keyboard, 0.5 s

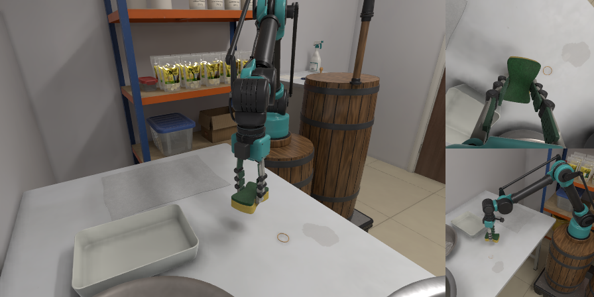R 60 381 586, 0 100 2, 79 1 -61, 44. Camera 498, -1 40 92, 100 3 0

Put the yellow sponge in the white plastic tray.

> a139 r1 s37 q30 l1 x2
